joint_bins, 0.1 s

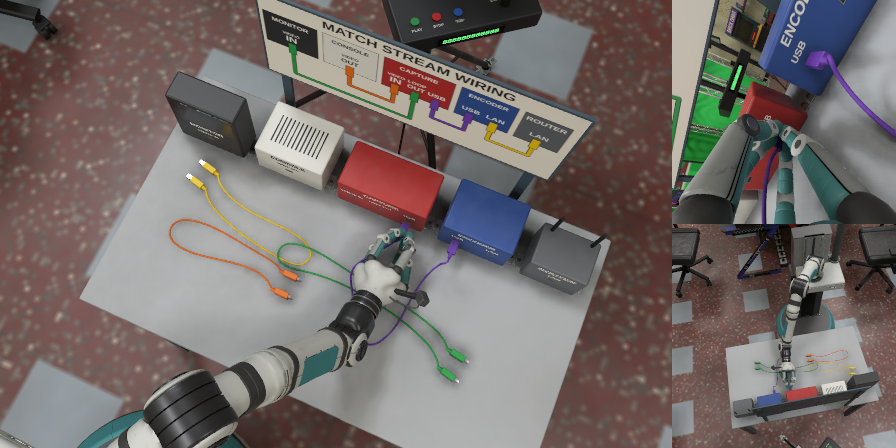R joints 30 60 88 145 48 45, 802 -301 49, 97 -6 -24, -19 46 -87, 14, tips 0 -15 146, 3 -2 149, 10 10 146, -7 14 147, -13 -7 146. Torso joints 664. Base. Camera 394 -352 1403, 27 13 -95, 43 -90 0

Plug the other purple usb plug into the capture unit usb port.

131 130 124 115 130 136 27 128 128 128 130 128 128 128 128 128 128 128 128 127 128 128 128 128 128 128
